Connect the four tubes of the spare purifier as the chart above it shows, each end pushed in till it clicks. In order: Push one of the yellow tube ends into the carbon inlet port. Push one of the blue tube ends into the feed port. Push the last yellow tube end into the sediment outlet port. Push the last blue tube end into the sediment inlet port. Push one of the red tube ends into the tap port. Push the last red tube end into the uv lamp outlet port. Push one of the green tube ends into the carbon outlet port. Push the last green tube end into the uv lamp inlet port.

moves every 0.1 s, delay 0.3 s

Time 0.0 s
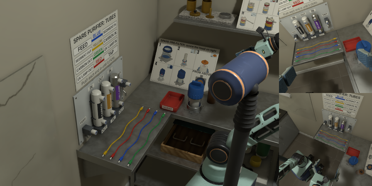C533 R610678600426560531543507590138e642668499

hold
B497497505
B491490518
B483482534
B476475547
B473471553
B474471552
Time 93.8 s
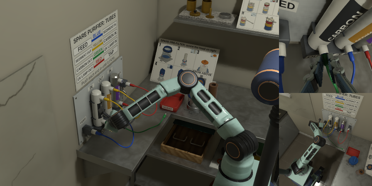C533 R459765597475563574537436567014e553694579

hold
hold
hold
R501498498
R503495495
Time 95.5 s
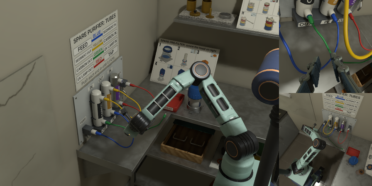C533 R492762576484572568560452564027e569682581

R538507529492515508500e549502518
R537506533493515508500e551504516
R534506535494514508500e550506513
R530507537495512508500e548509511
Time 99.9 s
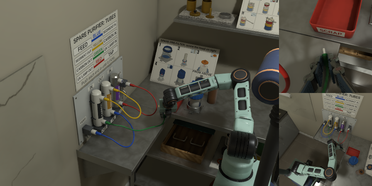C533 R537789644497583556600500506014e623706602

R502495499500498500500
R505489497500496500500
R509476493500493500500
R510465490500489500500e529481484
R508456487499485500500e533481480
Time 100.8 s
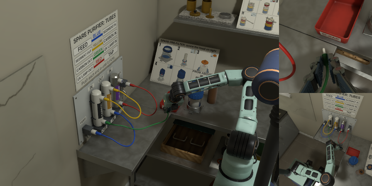C533 R541772639486583554597500526014e638696593

R478452489500482500500e499494497
R472457492500482500500e492498503
R466463495500482500500
R460472500500482500500
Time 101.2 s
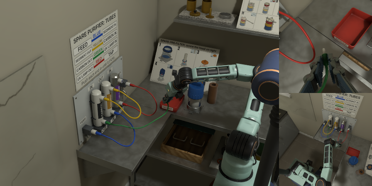C533 R536751633473583548587499549014e642691589

R455477504500482501500
R452481506500481501500
R453483507501482501500e462512516
R455485507501484501500
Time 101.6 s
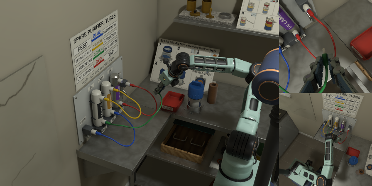C533 R520736632462584539570499571014e631692594

R458488508501487501500
R465493509501491501500
R472497509501494501500
R481500507501497501500
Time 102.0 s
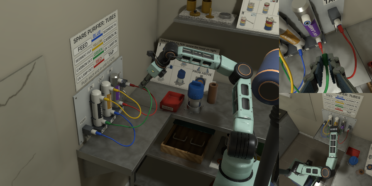C533 R500729635453584527550500587014e613696600

R488500505501498501500
R495500503
R498500501500500500500
R500500500
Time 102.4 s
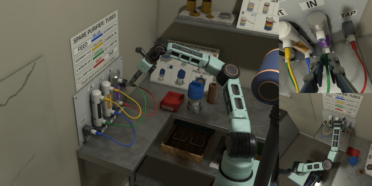C533 R489728638451584523542500591014e604697601

hold
hold
R497499502
R494499503500500501500
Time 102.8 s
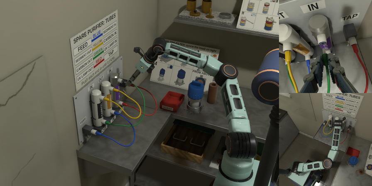C533 R488728639450584523542500591014e603697601

R493499503
R493500503
R492500503
R492500504
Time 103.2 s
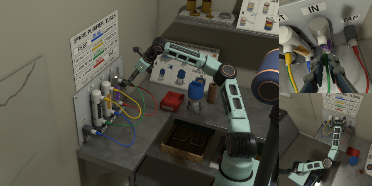C533 R487727640450583523542500591014e601698601

R496500503
R497500501
hold
hold
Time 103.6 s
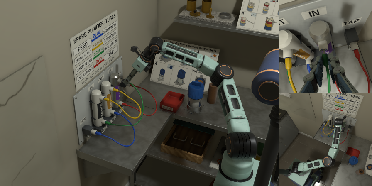C533 R484727641450584523542500591014e598698600

R494500503
R490499505
R488499506
R487500506
R489500505
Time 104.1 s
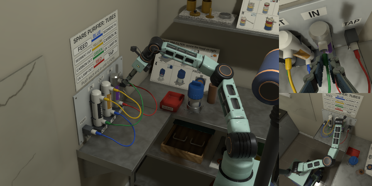C533 R483727641450584522542500591014e596698600

hold
R497500501
R502500499
R502500498
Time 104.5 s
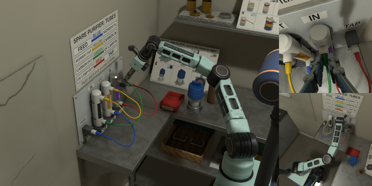C533 R482727642451585522542500591014e593698600

hold
hold
R502499499500499500513
hold
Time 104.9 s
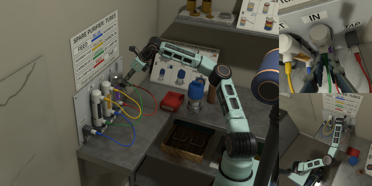C533 R482727642450583523542500591014e596698600

hold
hold
R501499499
R503495498
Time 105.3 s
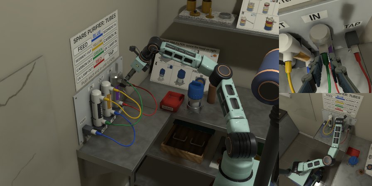C533 R483727642449583523541500591027e597698600

R508489496e504497500
R514484493
R521481490500501500508
R527478486
